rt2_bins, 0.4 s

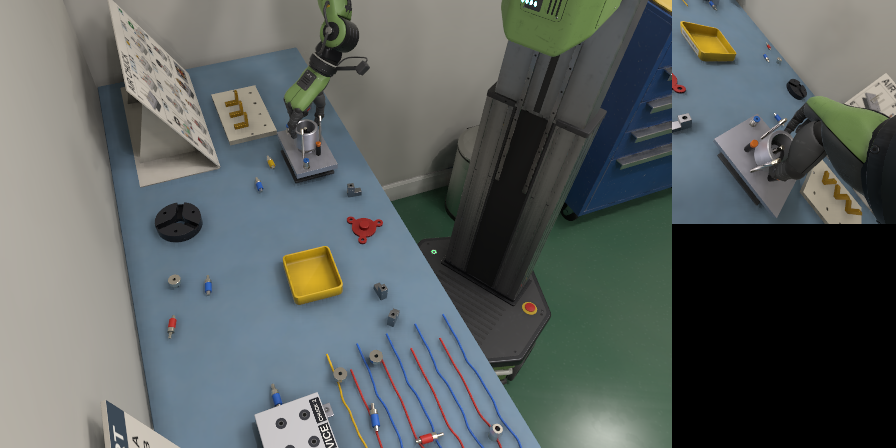R 338 -386 111, -2 -7 -100, 98 -18 -1, 34, tips 15 13 124, 15 80 125, 6 45 63, -10 43 56. Base. Camera 1074 300 927, -51 -41 -76, -63 78 1

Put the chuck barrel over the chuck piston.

0 128 129 125 128 128 128 205 128 128 128 128 128 128 128 128 128 128 128 128 128 128 128
